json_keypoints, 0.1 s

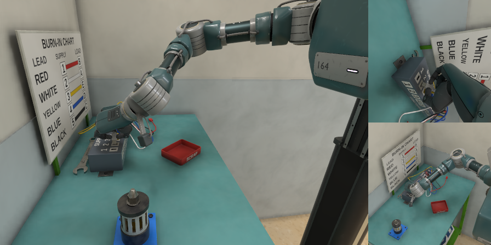R 618 -182 899, 3 -64 -76, 100 5 0, 4, tips 19 33 107, 18 59 109, 7 45 62, -10 43 55, -22 43 50. Base. Camera 520 414 1194, -18 -90 -39, -98 18 4
{"arm": {"points": [614.4, -104.4, 990.5, 606.5, -182.3, 898.8, 630.5, -181.2, 898.9], "thumb": [19.1, 32.8, 106.9], "index": [18.4, 58.7, 109.0], "middle": [6.5, 44.9, 62.5], "ring": [-9.8, 43.1, 55.4], "little": [-22.1, 42.5, 50.4]}, "base": [0.0, 0.0, 0.000]}

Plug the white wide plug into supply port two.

{"arm": {"points": [614.4, -105.2, 990.0, 607.9, -182.8, 898.2, 627.9, -181.6, 897.9], "thumb": [19.8, 38.9, 103.8], "index": [19.4, 52.6, 106.1], "middle": [6.5, 45.0, 62.4], "ring": [-9.9, 43.2, 55.3], "little": [-21.8, 42.5, 50.3]}, "base": [0.0, 0.2, 0.000]}
